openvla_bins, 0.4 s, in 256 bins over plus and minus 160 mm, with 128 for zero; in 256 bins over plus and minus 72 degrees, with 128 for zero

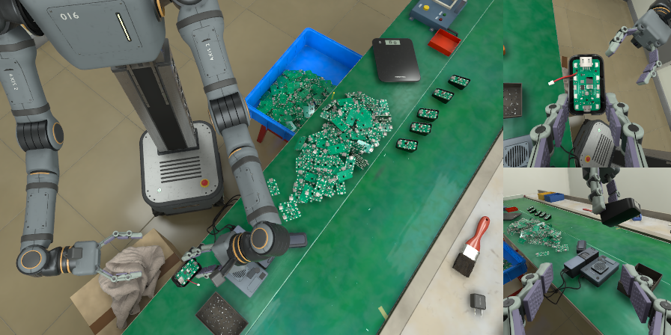R -289 222 864, 97 -1 26, 10 94 -33, 82. L -134 234 824, -75 37 54, -55 -81 -21, 42. Camera 1135, 1 -38 -93

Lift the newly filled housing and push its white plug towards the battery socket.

116 142 69 97 168 132 197 74 117 78 148 120 129 82
